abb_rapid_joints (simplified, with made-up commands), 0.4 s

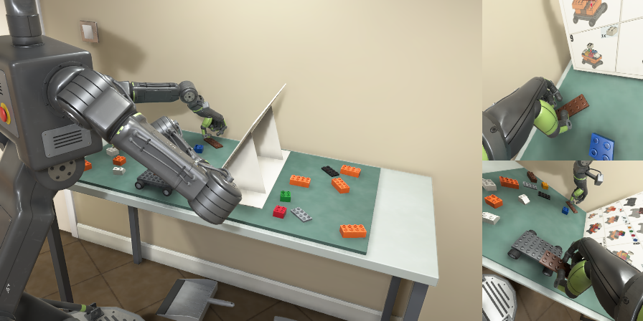R joints 34 50 -66 139 25 -72 58, 326 -93 82, -6 12 -99, 92 40 0, 7, tips 18 31 106, 18 63 107, 7 44 64, -10 42 57, -22 41 52. L joints 59 10 -55 46 38 -52 20, 684 107 38, -1 0 -100, -98 19 1, 11, tips 17 -29 106, 17 -66 108, 6 -43 74, -10 -41 66, -21 -39 59. Torso joints 458. Base. Camera -325 -980 693, 65 61 -45, 69 -72 4
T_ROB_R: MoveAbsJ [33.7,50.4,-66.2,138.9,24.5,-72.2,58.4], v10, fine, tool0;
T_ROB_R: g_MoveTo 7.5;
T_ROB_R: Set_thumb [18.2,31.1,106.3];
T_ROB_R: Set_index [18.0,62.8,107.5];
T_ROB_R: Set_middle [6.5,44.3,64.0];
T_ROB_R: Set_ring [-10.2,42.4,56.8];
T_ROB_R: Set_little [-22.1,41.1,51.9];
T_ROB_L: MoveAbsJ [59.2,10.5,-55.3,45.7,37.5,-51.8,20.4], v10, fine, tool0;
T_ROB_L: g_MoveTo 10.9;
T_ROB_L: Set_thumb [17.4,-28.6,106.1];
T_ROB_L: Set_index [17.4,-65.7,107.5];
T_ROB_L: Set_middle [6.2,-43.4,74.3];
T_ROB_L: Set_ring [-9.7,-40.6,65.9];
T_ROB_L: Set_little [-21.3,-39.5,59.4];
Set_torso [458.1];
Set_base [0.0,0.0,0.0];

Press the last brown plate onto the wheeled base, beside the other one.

T_ROB_R: MoveAbsJ [32.4,37.2,-70.0,134.0,16.2,-79.4,60.7], v200, fine, tool0;
T_ROB_R: g_MoveTo 0.0;
T_ROB_R: Set_thumb [18.7,34.5,104.6];
T_ROB_R: Set_index [18.8,58.4,105.6];
T_ROB_R: Set_middle [6.5,44.2,64.2];
T_ROB_R: Set_ring [-10.3,42.4,56.9];
T_ROB_R: Set_little [-21.8,41.0,52.1];
T_ROB_L: g_MoveTo 11.3;
T_ROB_L: Set_thumb [17.3,-28.4,105.5];
T_ROB_L: Set_index [17.6,-65.3,107.4];
T_ROB_L: Set_middle [6.2,-43.5,74.1];
T_ROB_L: Set_ring [-9.8,-40.8,66.1];
T_ROB_L: Set_little [-20.8,-39.1,59.0];
Set_base [-0.1,0.0,0.0];
